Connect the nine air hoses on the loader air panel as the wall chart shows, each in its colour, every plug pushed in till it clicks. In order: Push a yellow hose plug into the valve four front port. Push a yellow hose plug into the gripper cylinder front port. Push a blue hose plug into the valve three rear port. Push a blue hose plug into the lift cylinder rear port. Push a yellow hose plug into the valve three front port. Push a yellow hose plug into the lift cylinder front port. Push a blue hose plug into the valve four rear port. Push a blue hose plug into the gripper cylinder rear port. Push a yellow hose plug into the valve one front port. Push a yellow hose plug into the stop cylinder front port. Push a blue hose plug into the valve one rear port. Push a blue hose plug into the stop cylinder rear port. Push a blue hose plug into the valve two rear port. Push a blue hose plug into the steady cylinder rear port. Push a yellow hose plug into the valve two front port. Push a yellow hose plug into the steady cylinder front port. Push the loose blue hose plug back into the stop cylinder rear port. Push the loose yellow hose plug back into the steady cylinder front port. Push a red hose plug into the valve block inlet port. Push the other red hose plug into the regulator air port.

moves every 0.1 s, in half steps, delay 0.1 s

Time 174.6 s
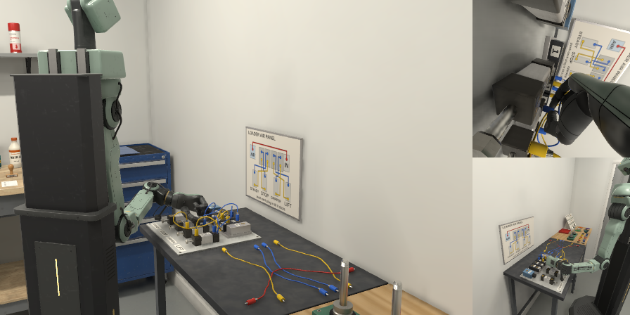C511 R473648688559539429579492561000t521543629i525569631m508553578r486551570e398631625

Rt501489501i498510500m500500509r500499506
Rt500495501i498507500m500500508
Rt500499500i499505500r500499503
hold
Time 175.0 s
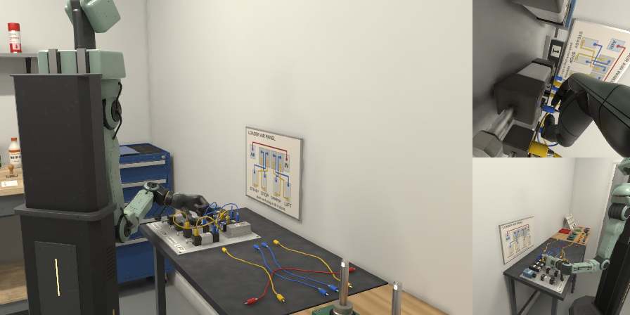C511 R473648688559539429579492561014t522533629i523580630m508552592r487548579e398631625

hold
Ri499500500
R500498500i500499500m500500499
R498498501
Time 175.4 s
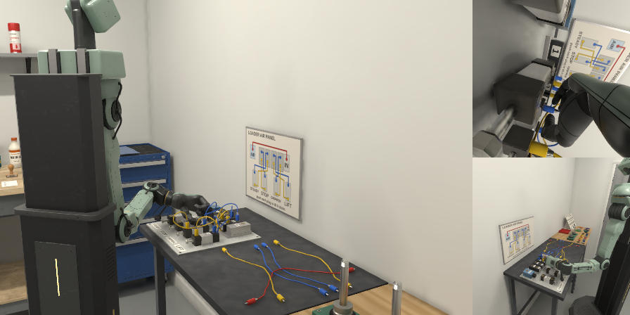C511 R473648688559539429579492561014t522534628i523582630m508553593r486548580e398631625

R495492507i500498500m499500498
R488480513
R488464515m499500498
R490448512i500499500m500500499
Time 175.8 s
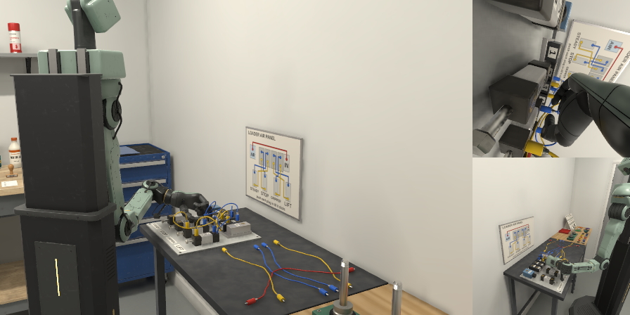C511 R471644690559539429579492561013t522534628i523579630m507553591r486548580e398631627

R499434503513500507500i500499501
R509422491528500515500
R520422478539500518500
R531428473546498519500
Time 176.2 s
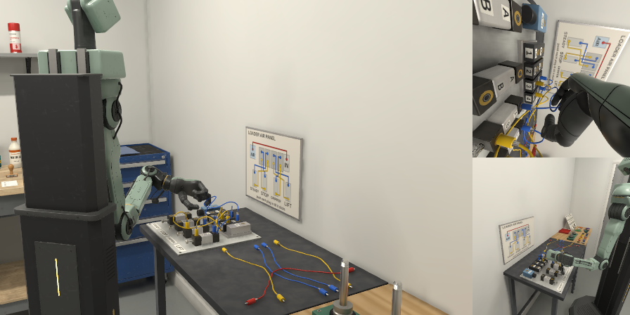C511 R471632690557550434579490560012t522534628i523579631m507553590r486548580e399631628

R537434472550496519500
R542448467546496519500m501500500
R546462463538498517500i499500499
R549466459536500513500
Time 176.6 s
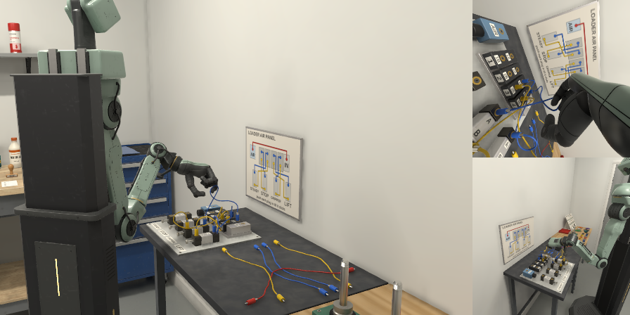C511 R478619685547578459580481557012t522534628i524577631m508552590r486548580e402631626

R546478454530500511500
R542490445523502511500i500501500
R537496441521502510500
R537502441522502511500
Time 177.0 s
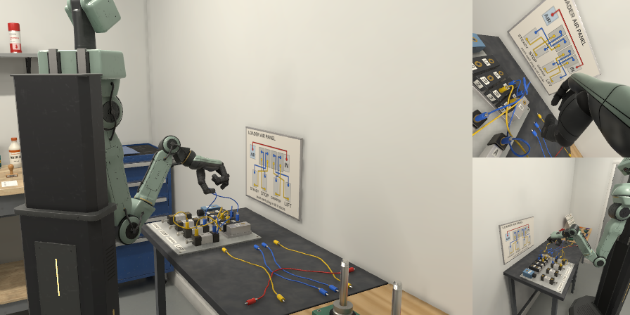C511 R489614674537591481582477552012t522534628i523579630m508553590r486548580e406631621

R535514442521502514500
R532522443519502515500m499500500
R528526445517502516500
R517540446519500520500
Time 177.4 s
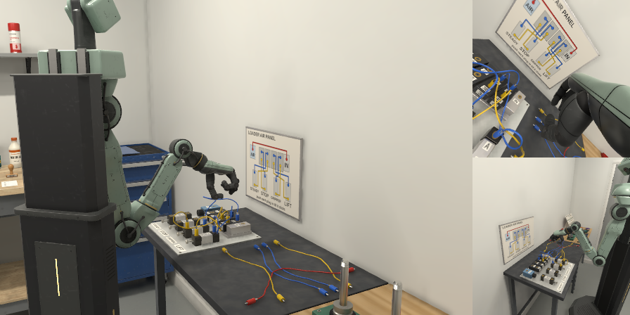C511 R496618661526596496586479547013t522534628i523579630m508553590r486548580e407632616

R505556448522500525500
R499562449525500528500
R496566453529502530500
R495572455532502531500
